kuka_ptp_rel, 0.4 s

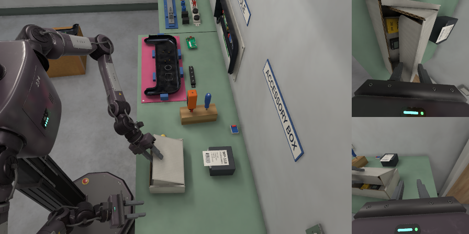R joints -1 64 -77 115 57 -17 -139, 394 -230 165, 91 13 -39, 15 -99 1, 34. L joints 43 40 -95 105 4 -40 0, 455 -6 131, 59 -43 -69, 75 -1 66, 40. Torso joints 936. Base. Camera 505 -508 1189, 4 56 -83, 100 -7 0

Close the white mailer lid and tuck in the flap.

R: PTP_REL {A1 0.07, A2 0.58, A3 0.03, A4 0.22, A5 -0.44, A6 0.03, A7 0.41}
L: PTP_REL {A1 1.45, A2 -1.09, A3 9.12, A4 -0.93, A5 -28.31, A6 3.11, A7 20.55}
L: GRIP(74.5)
